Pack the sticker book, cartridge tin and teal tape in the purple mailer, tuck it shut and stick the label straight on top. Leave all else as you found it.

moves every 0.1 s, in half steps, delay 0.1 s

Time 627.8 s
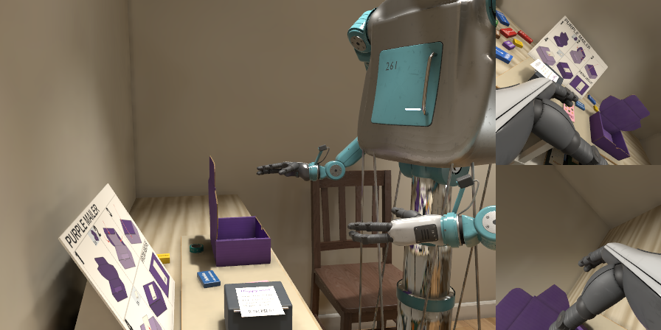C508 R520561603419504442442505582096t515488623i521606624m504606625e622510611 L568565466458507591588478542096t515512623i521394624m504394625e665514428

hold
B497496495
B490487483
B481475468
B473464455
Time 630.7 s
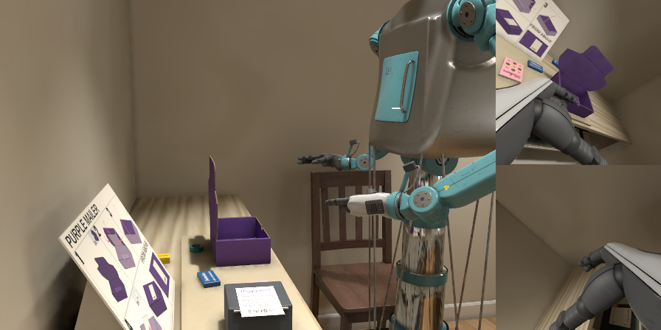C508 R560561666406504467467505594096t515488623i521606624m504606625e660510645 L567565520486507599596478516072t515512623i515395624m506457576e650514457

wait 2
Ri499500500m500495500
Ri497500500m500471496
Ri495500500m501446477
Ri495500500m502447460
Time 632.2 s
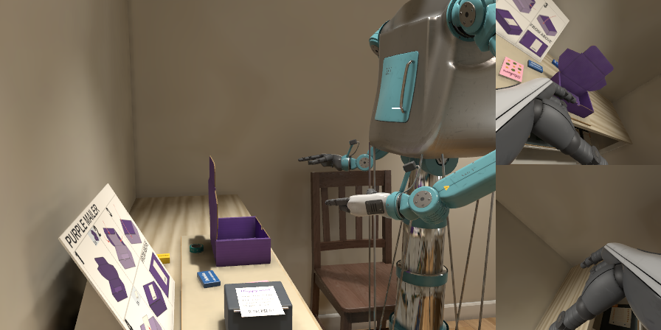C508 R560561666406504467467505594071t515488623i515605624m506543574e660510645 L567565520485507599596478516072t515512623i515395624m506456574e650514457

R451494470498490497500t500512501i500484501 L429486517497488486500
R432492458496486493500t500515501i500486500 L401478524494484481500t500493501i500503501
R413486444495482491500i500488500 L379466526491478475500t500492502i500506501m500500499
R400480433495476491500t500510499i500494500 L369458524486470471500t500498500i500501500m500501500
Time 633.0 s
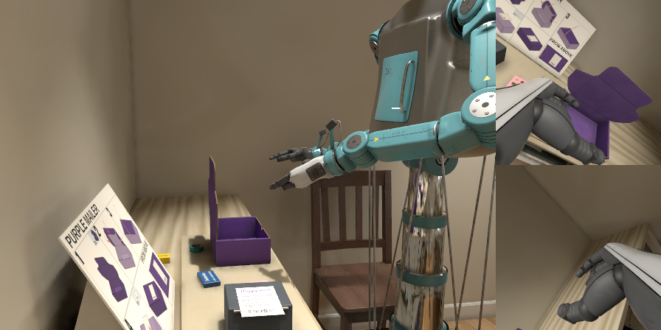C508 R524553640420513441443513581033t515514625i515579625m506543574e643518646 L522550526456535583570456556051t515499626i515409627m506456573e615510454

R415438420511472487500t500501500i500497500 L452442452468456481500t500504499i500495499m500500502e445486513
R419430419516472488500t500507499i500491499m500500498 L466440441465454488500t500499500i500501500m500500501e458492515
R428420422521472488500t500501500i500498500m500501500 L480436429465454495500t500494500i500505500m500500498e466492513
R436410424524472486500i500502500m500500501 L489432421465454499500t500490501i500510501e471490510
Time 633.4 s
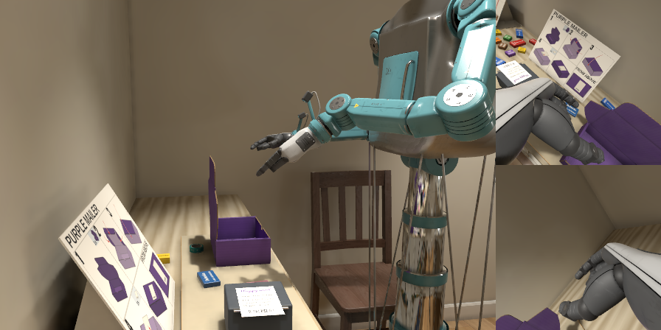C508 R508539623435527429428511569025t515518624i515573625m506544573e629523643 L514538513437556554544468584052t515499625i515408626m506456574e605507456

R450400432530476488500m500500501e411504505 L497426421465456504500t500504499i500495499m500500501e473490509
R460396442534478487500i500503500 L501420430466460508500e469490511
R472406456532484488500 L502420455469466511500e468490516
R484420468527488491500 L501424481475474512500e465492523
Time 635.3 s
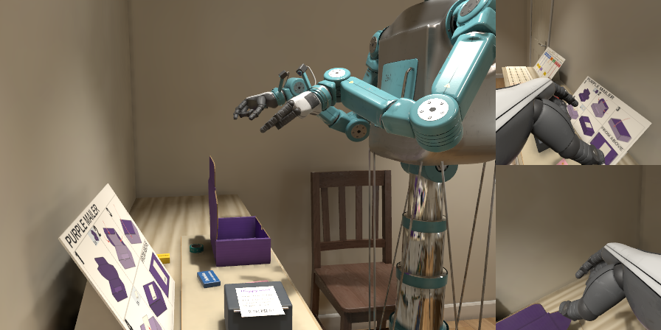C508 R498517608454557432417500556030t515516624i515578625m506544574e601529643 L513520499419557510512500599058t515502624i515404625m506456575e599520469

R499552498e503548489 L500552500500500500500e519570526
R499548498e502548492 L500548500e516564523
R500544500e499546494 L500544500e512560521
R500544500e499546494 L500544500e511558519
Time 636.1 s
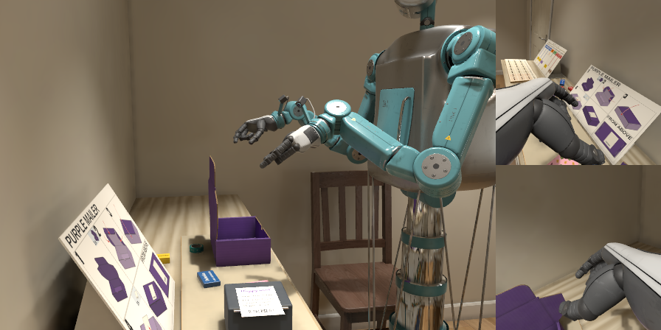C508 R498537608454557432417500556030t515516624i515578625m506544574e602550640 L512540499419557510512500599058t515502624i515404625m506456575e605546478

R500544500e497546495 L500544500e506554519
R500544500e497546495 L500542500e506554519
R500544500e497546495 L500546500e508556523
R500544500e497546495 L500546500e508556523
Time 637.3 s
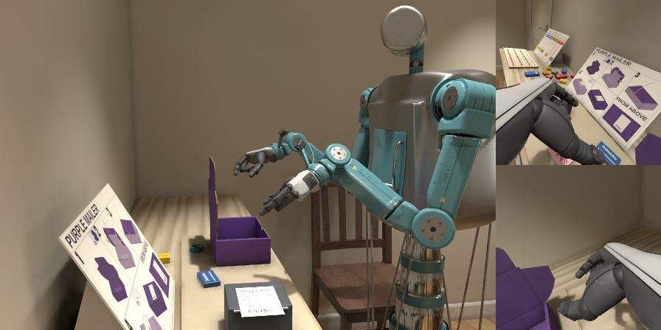C508 R498564608454557432417500556030t515516624i515578625m506544574e601577637 L512567499419558510512500599058t515502624i515404625m506456575e610578491

R500532500e493544495 L500532500e507548540
R500522500e490538494 L500524500e505540541
R500514500e493524495 L500514500e508524542
Re497508495 Le510508533
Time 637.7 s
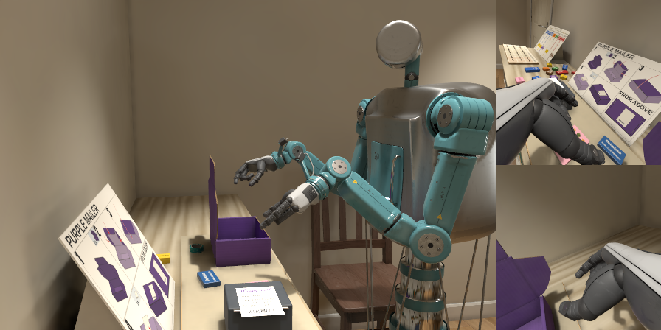C508 R498572608454557432417500556030t515516624i515578625m506544574e600587636 L512574499419558510512500599058t515502624i515404625m506456575e612589502

L503500501
hold
R500502500
hold
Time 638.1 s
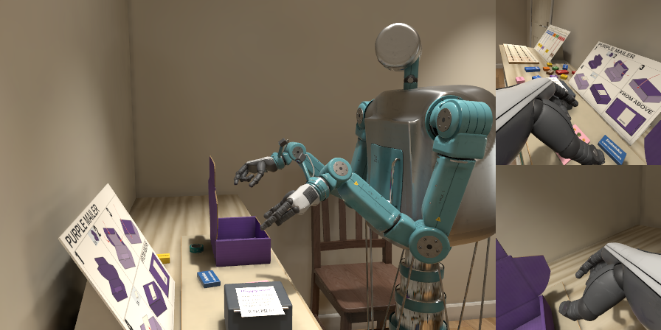C508 R498572608454557432417500556030t515516624i515578625m506544574e600587635 L513574499419557510512500599058t515502624i515404625m506456575e613589504

L499506498500498500500
L496518493500494500500e499502482
L491538484500488500500e494502462
L485564474500482500500e490500446
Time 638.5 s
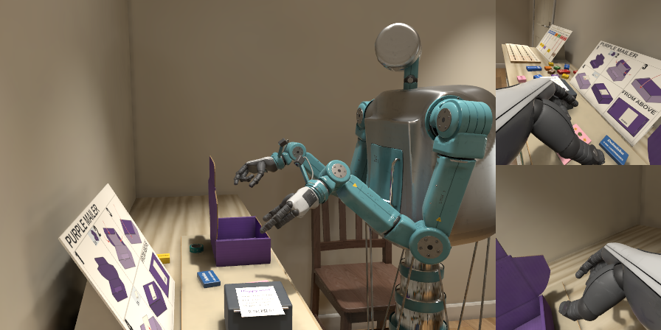C508 R498572608454557432417500556030t515516624i515578625m506544574e600587636 L512577498418557507509500600058t515502624i515404625m506456575e613589503

L483582466500476500500e481496439
L481588463500472500500e472490442
L481580463502474499500e468488456
L486560471502482499500e478492478
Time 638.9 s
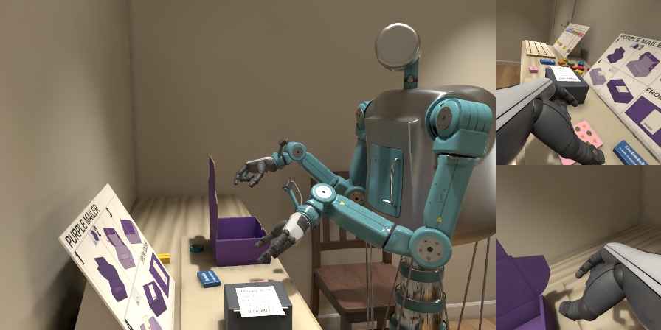C508 R498572608454557432417500556030t515516624i515578625m506544574e600587636 L508593490418557493491500600058t515502624i515404625m506456575e609588491

L493536483500488500500
L499516494
L500504500
hold
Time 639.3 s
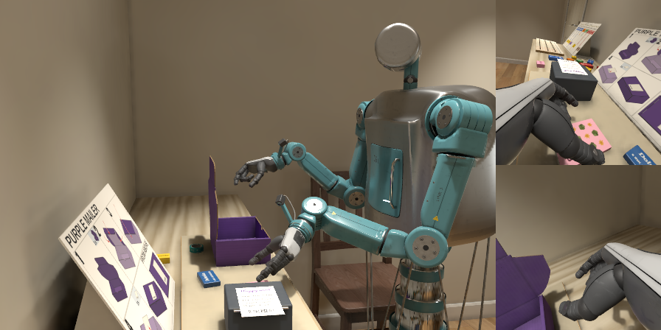C508 R498572608454557432417500556030t515516624i515578625m506544574e600587636 L507600487419557487484500599058t515502624i515404625m506456575e606587489

hold
L496516500
L493532500
L492546498
L495552499
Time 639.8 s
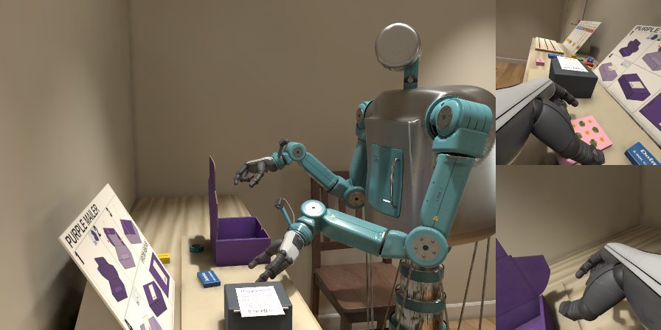C508 R498572608454557432417500556030t515516624i515578625m506544574e600587636 L506603487419557487484500599058t515502624i515404625m506456575e606587489

L497544499
L500530500
hold
hold
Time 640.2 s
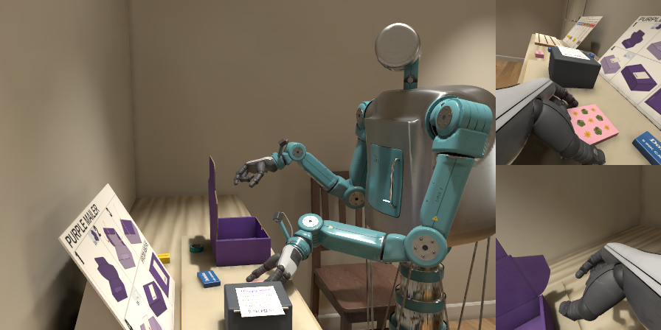C508 R498572608454557432417500556030t515516624i515578625m506544574e600587636 L505611487419556487484500599058t516503624i516404626m506456575e606587490

L500510500t498500500
Li499500500m501500500
Lt498496500i499503500
L500508500t498491500i499508500
L500506500t498487500i499512500
Lt498488500i499512500
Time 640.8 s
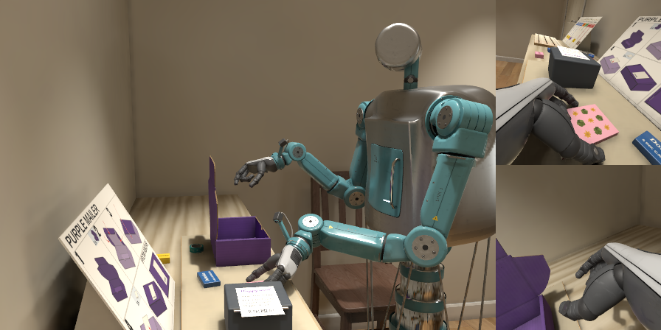C508 R498572608454557432417500556030t515516624i515578625m506544574e600587636 L505611487419557487484501599050t517497624i516408625m506456575e606587490

Lt499497500i500503500
Lt499494500i500507500m500500498
Lt499489500i500512500m500500497
Lt499487500i500513500m500500497
Lt499485499i500515500m500500497
Lm500500497
Lm500500497
R497500499 L503504501m500500497
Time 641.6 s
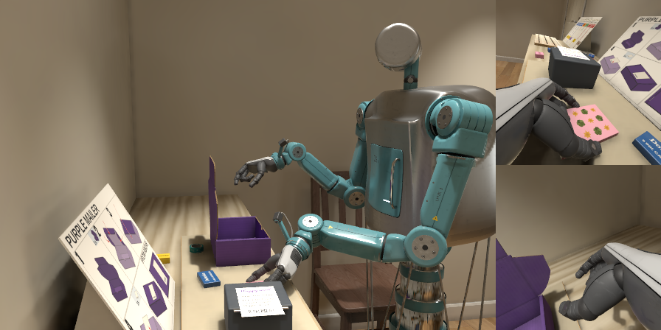C508 R498572608454557432417500556030t515516624i515578625m506544574e600587636 L505611487419557486484501599043t517492624i516411625m506456570e606587490

R484494500502494499500 L503494501e497498495
R466484501503488498500 L502480499m500500497e497498490
R439472502506480499500 L500450496502504499500
R415462500508472498500 L500426491500508500500i501515500m500500497e498496476
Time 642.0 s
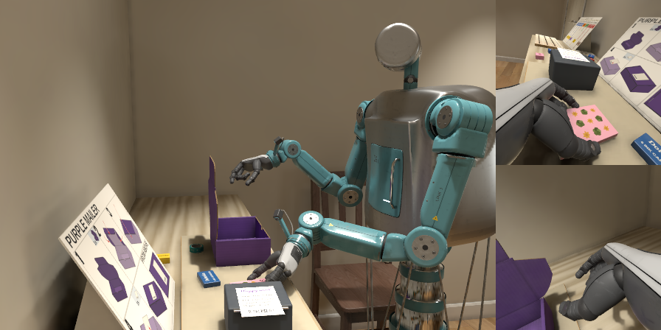C508 R493570608459559430414500551030t515516624i515578625m506544574e595586638 L505609487419557487484500599043t516492624i515411625m506456567e606587489

R401456497510468497500 L500412488499516498500e497490454
R397454492510466497500 L501410490498526497500m500500497e498488444
R394456484511466499500 L503428505498532497500e503490452
R394456480511466499500 L500450525498534497500
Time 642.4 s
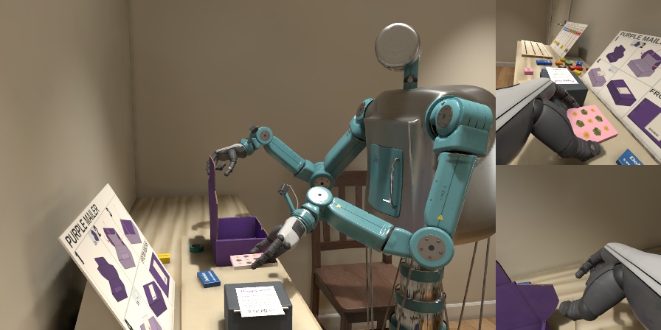C508 R473561607477564427404499529030t515516624i515578625m506544574e571573645 L506591485419559498499501600043t515492624i515411625m506456564e605586481

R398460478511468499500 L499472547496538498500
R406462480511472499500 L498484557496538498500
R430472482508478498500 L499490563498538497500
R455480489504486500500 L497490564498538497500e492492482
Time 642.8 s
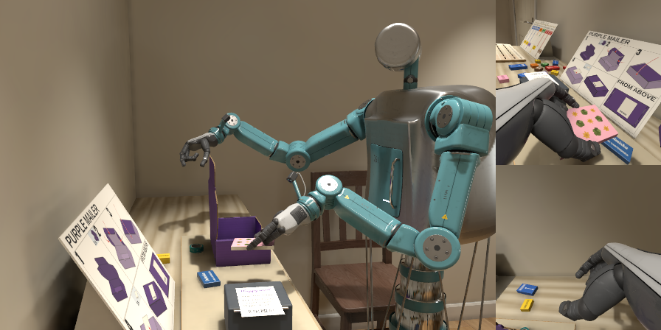C508 R453553603495570428400500507030t515516624i515578625m506544574e548553640 L506585496423561518525503597043t515492624i515412625m506456563e606584476

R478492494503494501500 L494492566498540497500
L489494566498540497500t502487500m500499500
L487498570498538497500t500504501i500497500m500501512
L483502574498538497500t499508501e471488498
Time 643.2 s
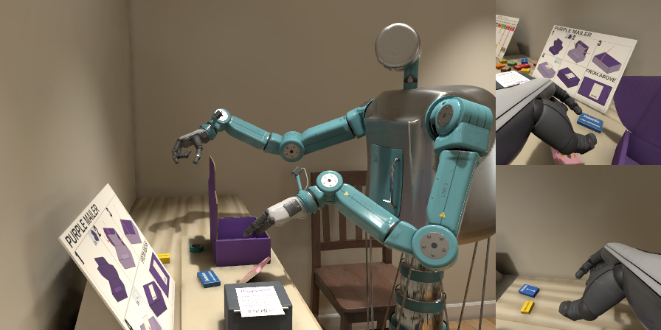C508 R449551602499571429400500502030t515516624i515578625m506544574e542543636 L504584511432563538552504586025t516480624i516425625m506455563e604583473

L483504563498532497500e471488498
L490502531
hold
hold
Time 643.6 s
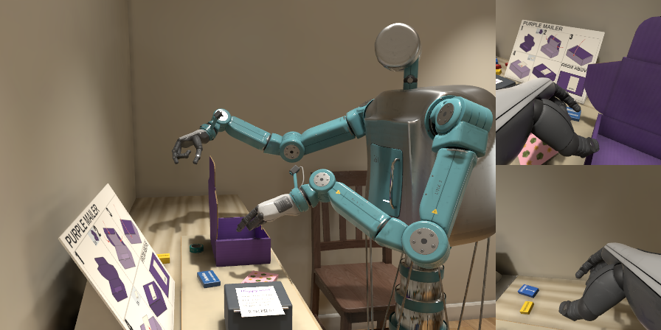C508 R449551602498571430400500502030t515516624i515578625m506544574e542544636 L502584522441565548566504575036t515488625i515418626m506457574e599581473

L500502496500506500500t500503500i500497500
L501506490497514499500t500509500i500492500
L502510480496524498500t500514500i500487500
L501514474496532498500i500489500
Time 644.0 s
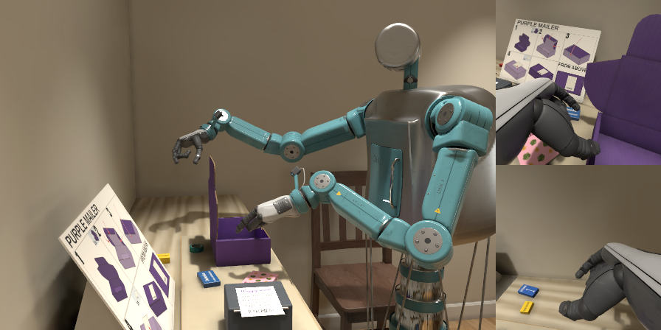C508 R449551602498571430400500502030t515516624i515578625m506544574e542544636 L503585521445566551571504571044t515493625i515413626m506457575e599580470

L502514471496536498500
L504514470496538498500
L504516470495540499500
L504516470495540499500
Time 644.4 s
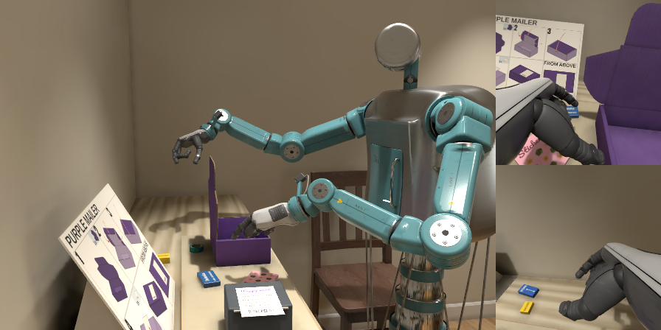C508 R449551602498571430400500502030t515516624i515578625m506544574e542544636 L504588515461569561587505549057t515503625i515404626m506457575e601573456

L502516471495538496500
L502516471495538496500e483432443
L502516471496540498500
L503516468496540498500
